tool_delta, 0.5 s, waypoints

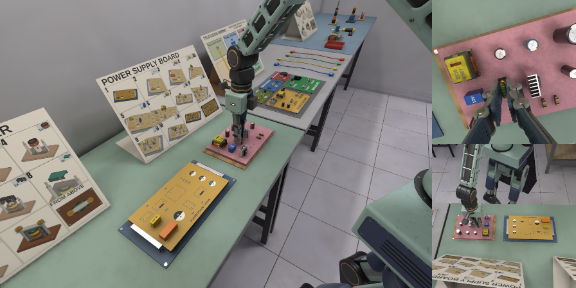R 67 487 640, 0 100 0, 56 0 83, 10. Base. Camera 528, -2 63 78, 100 3 0

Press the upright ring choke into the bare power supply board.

R502475464500499489490 B500500500
